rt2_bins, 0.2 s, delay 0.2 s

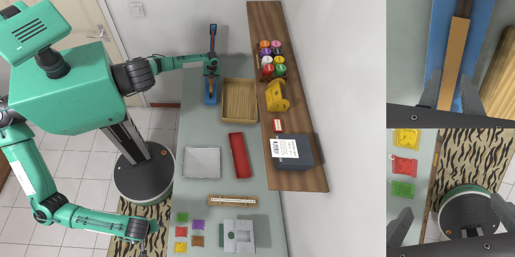R 570 74 195, 0 0 -100, 0 -100 0, 110. L -210 707 107, 1 0 -100, 40 92 0, 27. Base. Camera 678 285 1229, -45 13 -88, 35 94 -4

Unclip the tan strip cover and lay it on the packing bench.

0 128 128 128 128 128 128 0 127 128 124 128 128 128 162 128 128 128
